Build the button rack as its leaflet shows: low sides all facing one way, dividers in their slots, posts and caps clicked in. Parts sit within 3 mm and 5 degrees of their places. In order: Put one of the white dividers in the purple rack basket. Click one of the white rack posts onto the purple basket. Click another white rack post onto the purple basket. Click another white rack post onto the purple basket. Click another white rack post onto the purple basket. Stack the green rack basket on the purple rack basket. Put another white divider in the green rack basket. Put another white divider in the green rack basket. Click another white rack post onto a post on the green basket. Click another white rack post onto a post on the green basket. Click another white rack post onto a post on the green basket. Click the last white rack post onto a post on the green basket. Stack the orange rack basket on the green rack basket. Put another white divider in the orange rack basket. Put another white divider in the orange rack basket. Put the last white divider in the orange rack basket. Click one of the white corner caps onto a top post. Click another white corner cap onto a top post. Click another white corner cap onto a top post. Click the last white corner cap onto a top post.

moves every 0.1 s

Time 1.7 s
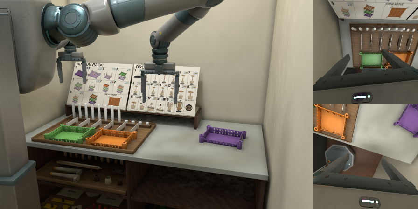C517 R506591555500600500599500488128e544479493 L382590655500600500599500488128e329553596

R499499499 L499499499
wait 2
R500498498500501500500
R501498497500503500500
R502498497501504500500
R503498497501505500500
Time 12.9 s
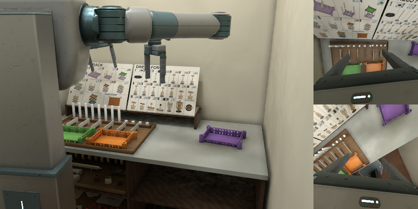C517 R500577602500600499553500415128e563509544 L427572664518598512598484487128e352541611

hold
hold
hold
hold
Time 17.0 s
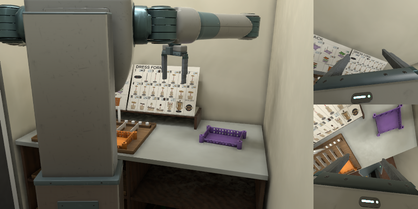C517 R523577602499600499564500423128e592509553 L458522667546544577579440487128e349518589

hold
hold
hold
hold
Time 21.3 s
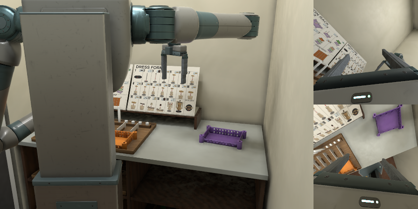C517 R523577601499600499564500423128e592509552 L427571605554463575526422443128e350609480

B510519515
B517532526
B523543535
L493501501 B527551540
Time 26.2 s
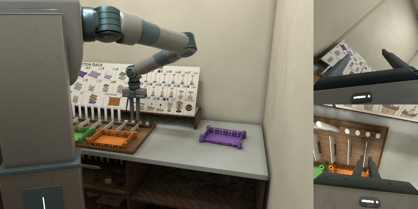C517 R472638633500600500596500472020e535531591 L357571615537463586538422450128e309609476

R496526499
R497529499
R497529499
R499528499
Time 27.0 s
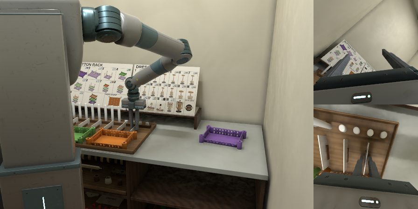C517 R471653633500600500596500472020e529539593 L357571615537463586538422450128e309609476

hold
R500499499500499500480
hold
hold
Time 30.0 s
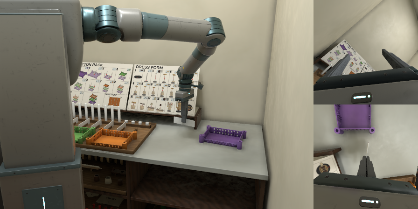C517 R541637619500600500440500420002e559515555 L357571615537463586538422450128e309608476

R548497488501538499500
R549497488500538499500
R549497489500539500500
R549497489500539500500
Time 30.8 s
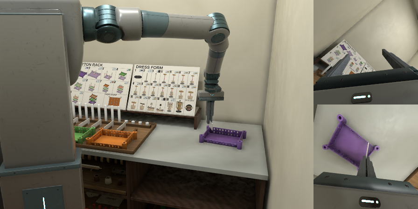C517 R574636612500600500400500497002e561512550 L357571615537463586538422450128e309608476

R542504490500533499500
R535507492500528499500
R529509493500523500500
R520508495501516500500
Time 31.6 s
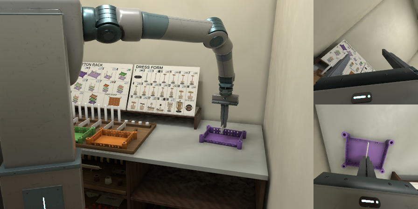C517 R591640609501600500409501540002e559516553 L357571615537463586538422450128e309608476

hold
hold
R498502497501501501500
R498506495
R498509494
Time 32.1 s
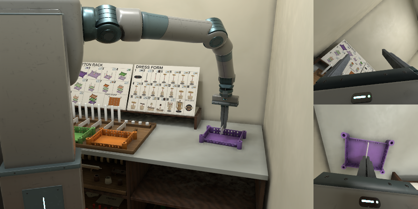C517 R591642608500600501409500541002e559516553 L357571615537463586538422450128e309608476

R498509496
R499509498
R499509499
R500508499
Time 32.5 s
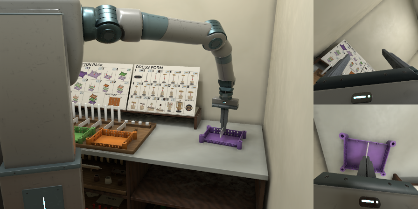C517 R590645608500600501409500541002e559519554 L357571615537463586538422450128e309608476

R499507499
hold
R499502499
hold
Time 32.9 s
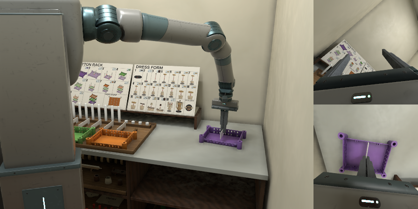C517 R590647608500600501409500541002e558520555 L357571615537463586538422450128e309608476

hold
hold
R500501500
R500505500
R500508501
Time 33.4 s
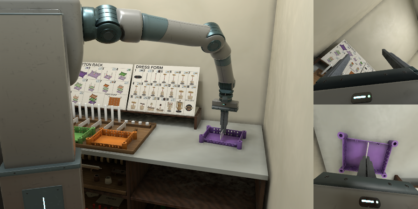C517 R591648608500600501409500541002e558521556 L357571615537463586538422450128e309608476

R500508500
R500505500
hold
hold
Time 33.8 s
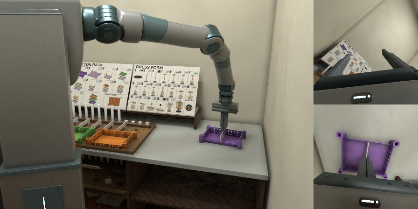C517 R591650608500600501409500541002e557523557 L357571615537463586538422450128e309608476

R499499499
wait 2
R499503499
R499507498
R499508498
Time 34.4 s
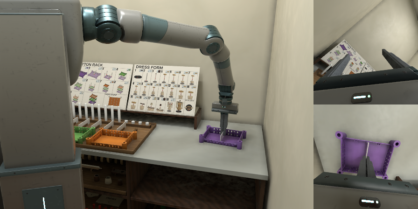C517 R591652608500600501409500541002e557524558 L357571615537463586538422450128e309608476

R499506499500500500512
R499503499
hold
hold
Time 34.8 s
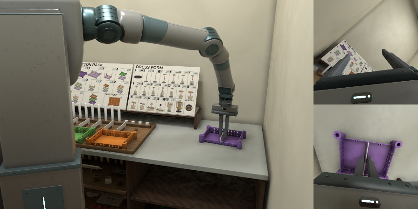C517 R591654608500600500409500541014e556526558 L357571615537463586538422450128e309608476

hold
hold
R499491499
R498482500
R495470501500498499500
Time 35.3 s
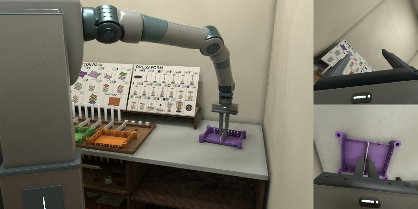C517 R591651608500600500409500541014e557524558 L357571615537463586538422450128e309608476

R487463503500496500500
R473466509499490500500
R459475514498485501516
R448483519497481501500
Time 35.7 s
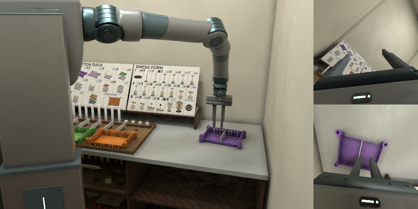C517 R581641611500600499405500530030e559516553 L357571615537463586538422450128e309608476

R445487520497480501500
R444489521497480501500
R444489521497480501500
R444489520496480501500
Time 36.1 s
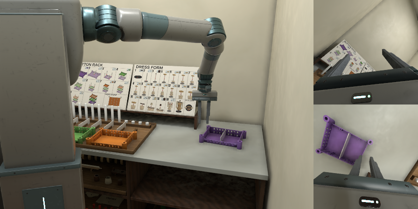C517 R563637619500600495400500507030e559516555 L357571615537463586538422450128e309608476

R444489520497479500500
R444489520497479500500
R444489520497479500500
R445489520497480500500
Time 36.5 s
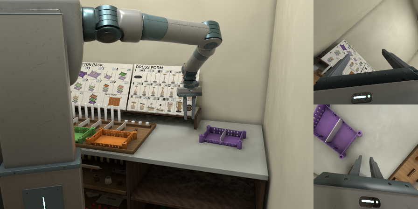C517 R544634625502600492402501483030e556519560 L357571615537463586538422450128e309608476

R444489520497480500500e487511527
R444489521497480499500e484512531
R445489521497479499500e482511533
R445489521497479499500
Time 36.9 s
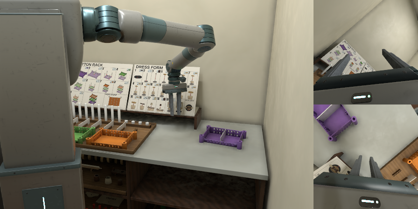C517 R526631632505599489408500460030e552523569 L357571615537463586538422450128e309608476

R445489520497479499500
R445489520497480499500
R445489521497480498500
R445489521498480498500
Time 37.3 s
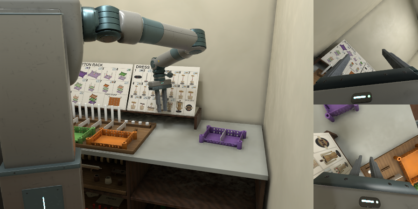C517 R508628639510599487420500439030e544527580 L357571615537463586538422450128e309608476

R445489521498479498500
R446489521498479498500
R446489521498479498500
R446489521498480497500
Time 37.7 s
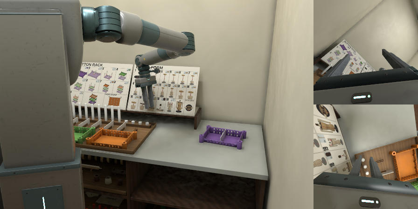C517 R490625647515598488437500422030e534530592 L357571615537463586538422450128e309608476

R445489521498480497500
R445489521499480497500e457502537
R445489521499480497500
R446488522499479497500
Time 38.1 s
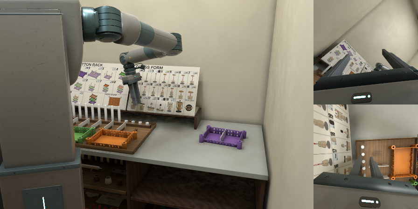C517 R472621654521597490457500410030e520532604 L357571615536463586538422450128e309609476

R446489522499479497500
R449494521499481497500
R453499519500483498500
R460505515500485498500
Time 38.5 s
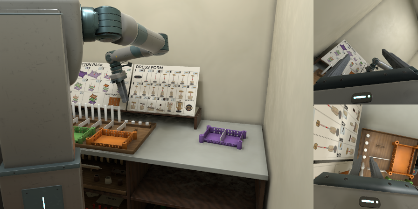C517 R455620661525597494478500402030e504532613 L357571615536463586538422450128e309609476

R467507513500488498500
R476507509500491499500
R484505506500494499500
hold
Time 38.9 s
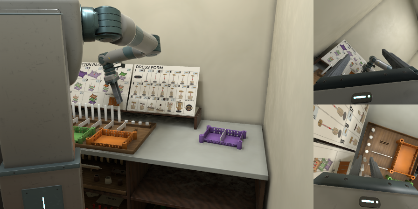C517 R447622664527596496487500401030e494534617 L357571615537463586538422450128e309609476

R496501500
hold
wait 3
R501499499
hold
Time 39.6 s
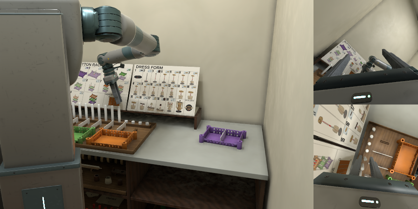C517 R446623664528596497489500401030e493534618 L357571615537463586538422450128e309609476

hold
hold
hold
R500505499
R500513499
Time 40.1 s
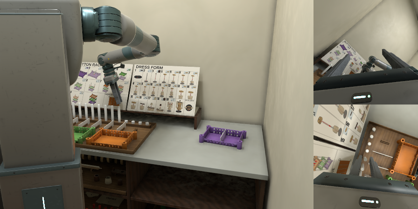C517 R447624665528596497489500401030e493534617 L357571615537463586538422450128e309609476

R500525499
R500534499
R500537499
R500534499
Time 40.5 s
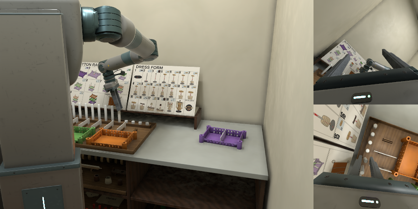C517 R447635664528596496488499401030e491540617 L357571615537463586538422450128e309609476

R500524499
R500514499
R499506499
hold
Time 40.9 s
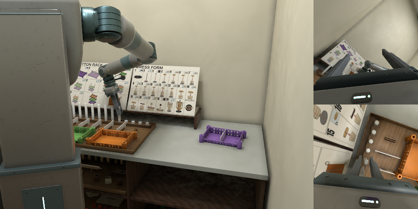C517 R447640665528596497489500401030e489543616 L357571615537463586538422450128e309609476

hold
R500499499500500500470
hold
hold
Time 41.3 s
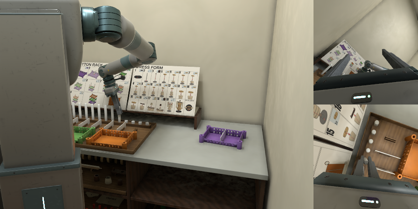C517 R447640665528596497489500401015e489543616 L357571615537463586538422450128e309609476

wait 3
R500491499
R500481499
R502468498
R507461497500499500500
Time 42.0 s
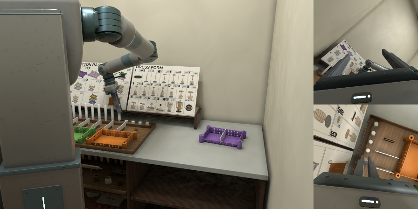C517 R447637665528596497489500401015e490541617 L357571615537463586538422450128e309609476

R525466491500498500500
R544475486500497500500
R560487481500497500500
R567493480500497500500
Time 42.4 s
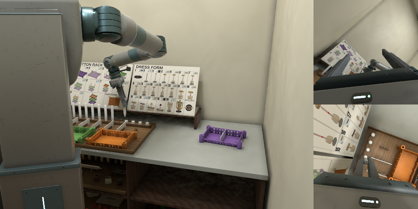C517 R458626661528596498492501400015e504535613 L357571615537463585538422450128e309609476

R568496479499497500500
R567497479499496500500
R567497479499496500500
R567498479500496500500
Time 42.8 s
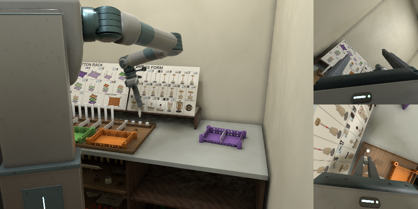C517 R481626655527596499496500400015e522531602 L357571615537463586538422450128e309609476

R567497479500497500500
R567497479500497500500
R567496479500496499500
R567497479500496499500e535483462
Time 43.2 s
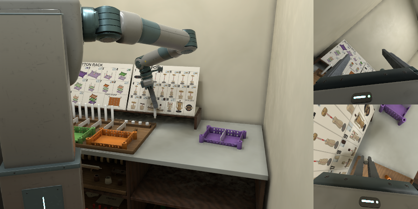C517 R504625649527596500500500400015e537527589 L357571615537463585538422450128e309609476

R567497479500496499500
R567497479500497500500
R567497479500497500500
R567497478500496500500
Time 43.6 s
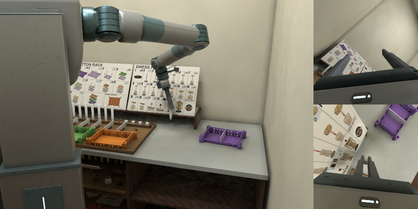C517 R527625642528596501504500400015e548521576 L357571615537463586538422450128e309608476

R567497479500496500500
R567496479500496500500
R567496479500496499500
R567496479501496499500
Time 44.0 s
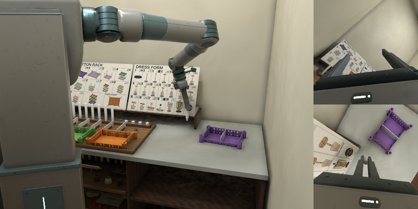C517 R549624636527596502509500400015e555517564 L357571615537463586538422450128e309608476

R567497479501496499500
R567497479501496500500
R567496480500496500500
R567496480500496500500
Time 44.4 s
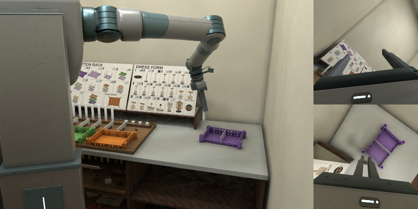C517 R572624629527596504514500401015e559513555 L357571615537463586538422450128e309608476

R567496480500496499500
R567496479500496499500
R567496479501496499500
R566497479501497499500
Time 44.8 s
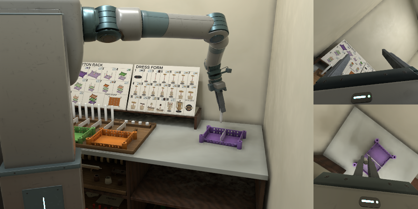C517 R595623623527596505519500402015e560511551 L357571615537463586538422450128e309608476

R563499480501497499500
R557503482500497499500
R547507485500497499500
R538509488
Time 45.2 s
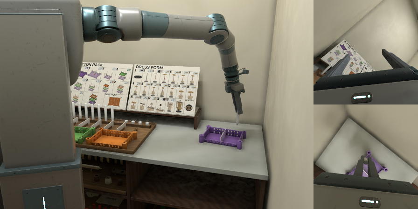C517 R615624618527596506522500402015e560513552 L357571615537463586538422450128e309608476

R526508491
R518505494500499499500
hold
R503499498
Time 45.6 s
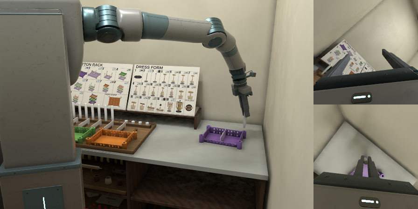C517 R622627616527596506523500403015e559516555 L357571615537463586538422450128e309608476

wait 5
R498498499
hold
hold
hold
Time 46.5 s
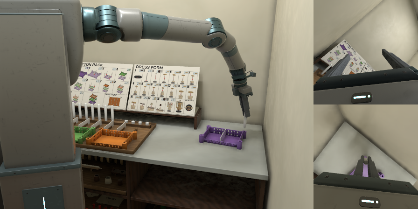C517 R622627616527596506523500403015e559516555 L357571615537463586538422450128e309608476

R499505498
R499510498
R499514498
R499513498
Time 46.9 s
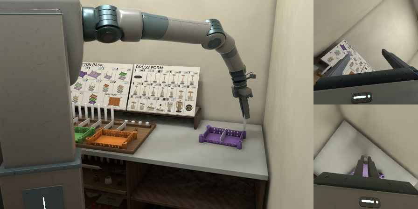C517 R622629615527596507523500403015e558518556 L357571615537463586538422450128e309608476

R499513498
R499513498e495510511
R499513499
R499513500
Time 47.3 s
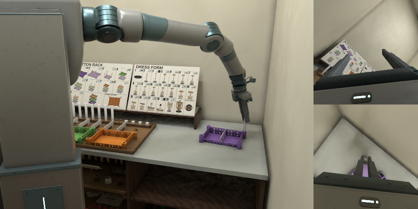C517 R622635615527596507523500403015e557521559 L357571615537463586538422450128e309608476

R499510499
R499510499
hold
R499509500
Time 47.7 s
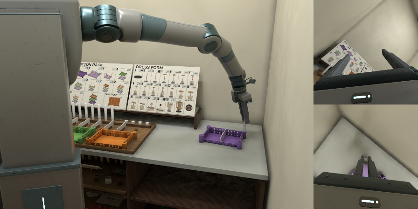C517 R622636615527596507523500403015e556523561 L357571615536463586538422450128e309608476

R499502500
R499496499
R499494499
R499493499
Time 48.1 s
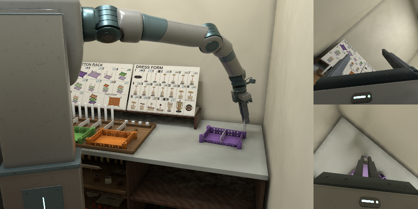C517 R622636615527596506523500403015e556522559 L358571615537463586538422450128e309609477

hold
hold
R498495498500500501500
hold
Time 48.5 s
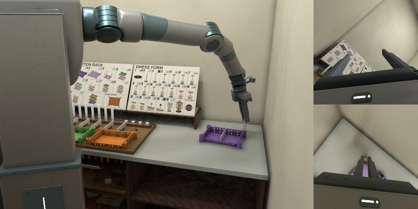C517 R622634615528596507524500403015e557521559 L357571615537463586538422450128e309608476

hold
hold
R498501499
R498503498500500500515
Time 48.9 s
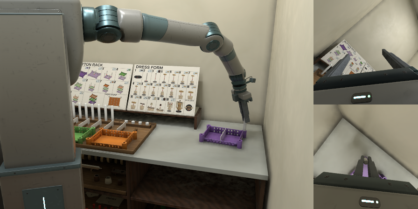C517 R622635615527596507524500403015e557521559 L357571615537463586538422450128e309608476

R498503498
R499501498
hold
hold
